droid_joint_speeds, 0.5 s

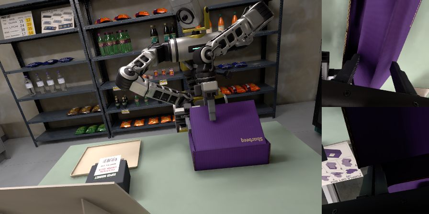R joints 79 31 -127 120 -16 -96 122, 476 -129 105, 98 -5 -21, 5 100 0, 2. L joints 112 -4 -120 74 109 -64 -20, 494 -59 161, 20 0 -98, 98 -3 20, 61. Torso joints 459. Base. Camera 1125 -210 457, -93 -3 -35, 2 99 -15

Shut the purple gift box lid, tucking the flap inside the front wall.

[0.00, 0.00, 0.01, -0.01, 0.00, 0.00, 0.01, 0.82, -0.06, 0.01, 0.04, -0.11, 0.06, -0.07, -0.14, 0.49, 0.000, 0.000, 0.000, 0.000]
